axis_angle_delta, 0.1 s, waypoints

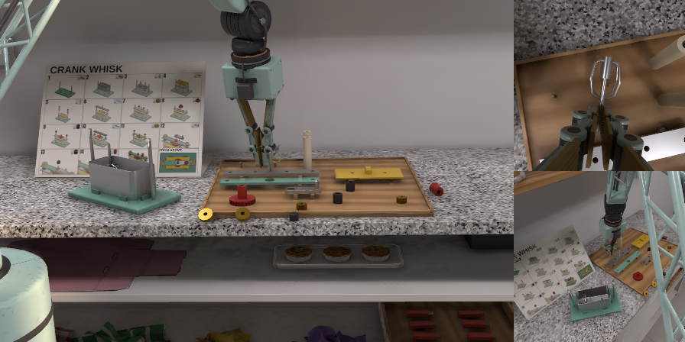R 251 -785 50, 10 -18 -98, -86 -52 0, 6. Base. Camera -1131 209 492, 79 -55 -27, -58 -81 -3

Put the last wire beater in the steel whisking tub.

position: 0.1 0.6 1.6; rotation: -0.05 -0.18 -0.98 0.8; gripper: 0.0
base: 0.0 0.0 0.0
